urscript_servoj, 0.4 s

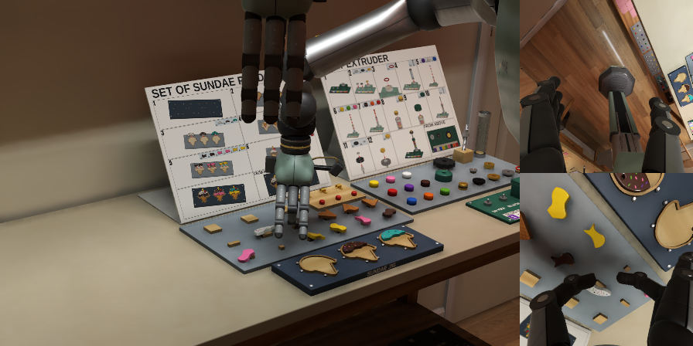R joints 43 74 -69 93 -65 -10 15, 410 -477 54, -1 5 -100, 2 100 5, 27, tips 0 -23 129, 23 101 130, 0 21 130, -23 103 129. L joints 153 32 -127 114 -72 47 -107, 449 185 507, 0 0 -100, 0 -100 0, 126, tips 0 76 145, 23 -74 147, 0 -74 147, -23 -74 147. Torso joints 812. Base. Camera 434 1120 765, 3 -93 -36, -100 -4 4
servoj([0.7538, 1.2901, -1.2070, 1.6181, -1.1386, -0.1714, 0.2609]) # right
rq_move(201) # right
set_thumb([0.000, -0.023, 0.129]) # right
set_index([0.023, 0.101, 0.130]) # right
set_middle([0.000, 0.021, 0.130]) # right
set_ring([-0.023, 0.103, 0.129]) # right
servoj([2.6620, 0.5545, -2.2130, 1.9883, -1.2493, 0.8162, -1.8743]) # left
rq_move(0) # left
set_thumb([0.000, 0.076, 0.145]) # left
set_index([0.023, -0.074, 0.147]) # left
set_middle([0.000, -0.074, 0.147]) # left
set_ring([-0.023, -0.074, 0.147]) # left
set_torso([0.812])
set_base([0.000, 0.000, 0.0000])

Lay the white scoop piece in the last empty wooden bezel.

servoj([0.9107, 1.1882, -1.3094, 1.4337, -1.2068, -0.1339, -0.5025]) # right
rq_move(202) # right
set_index([0.023, 0.102, 0.129]) # right
set_middle([0.000, 0.022, 0.130]) # right
set_ring([-0.023, 0.102, 0.129]) # right
servoj([2.6632, 0.5546, -2.2127, 1.9882, -1.2502, 0.8177, -1.8749]) # left
set_base([0.000, 0.000, 0.0004])
